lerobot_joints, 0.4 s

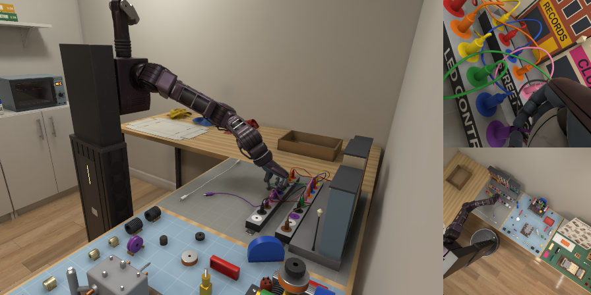R joints 51 45 114 77 -28 -72 -84, 120 -708 46, -14 -11 -98, 59 -81 1, 0, tips 13 29 89, 16 45 90, 6 38 52, -9 36 47, -18 35 42. Torso joints 663. Base. Camera -612 -1045 490, 74 58 -35, 63 -78 3
{"j1.pos": 50.8, "j2.pos": 45.1, "j3.pos": 114.3, "j4.pos": 76.9, "j5.pos": -27.9, "j6.pos": -72.0, "j7.pos": -83.6, "grip.pos": 0, "thumb_x.pos": 13.0, "thumb_y.pos": 29.1, "thumb_z.pos": 88.7, "index_x.pos": 16.0, "index_y.pos": 45.2, "index_z.pos": 89.6, "middle_x.pos": 5.6, "middle_y.pos": 38.3, "middle_z.pos": 52.3, "ring_x.pos": -8.7, "ring_y.pos": 36.4, "ring_z.pos": 47.1, "little_x.pos": -18.3, "little_y.pos": 35.4, "little_z.pos": 42.4, "t1.pos": 663.1, "forward.pos": 0.0, "left.pos": 0.0, "turn_left.pos": 0.0}

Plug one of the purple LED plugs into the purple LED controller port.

{"j1.pos": 58.2, "j2.pos": 46.9, "j3.pos": 115.6, "j4.pos": 78.0, "j5.pos": -33.3, "j6.pos": -69.9, "j7.pos": -88.8, "grip.pos": 6, "thumb_x.pos": 14.9, "thumb_y.pos": 25.2, "thumb_z.pos": 90.2, "index_x.pos": 14.9, "index_y.pos": 54.1, "index_z.pos": 91.0, "middle_x.pos": 5.7, "middle_y.pos": 37.0, "middle_z.pos": 58.8, "ring_x.pos": -8.7, "ring_y.pos": 34.1, "ring_z.pos": 54.5, "little_x.pos": -17.4, "little_y.pos": 33.4, "little_z.pos": 49.7, "t1.pos": 663.1, "forward.pos": -0.1, "left.pos": 0.0, "turn_left.pos": -0.1}
